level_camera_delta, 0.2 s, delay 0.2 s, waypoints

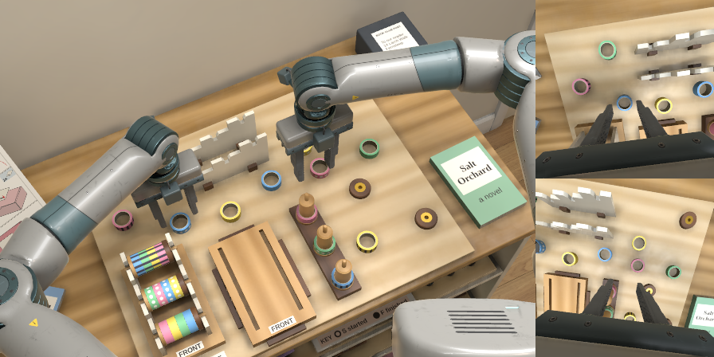R 32 1166 686, 0 100 -1, 91 0 42, 54. L -236 1213 617, 0 100 1, 90 0 43, 54. Base. Camera 1279, -4 87 49, 100 5 0

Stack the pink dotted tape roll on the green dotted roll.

R514546546501500501500 L500500499499500500500 B500500500
